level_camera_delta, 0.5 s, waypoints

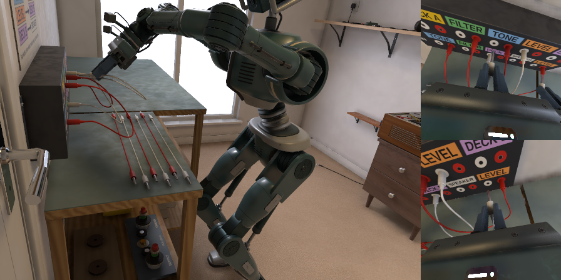R -358 262 1032, -65 71 -28, -39 0 92, 12. L -303 210 865, -65 71 -27, -39 0 92, 12. Base. Camera 448, 4 41 91, 99 -11 0

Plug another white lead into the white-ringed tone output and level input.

R471534487500501500488 L485516493500500500488 B500500500
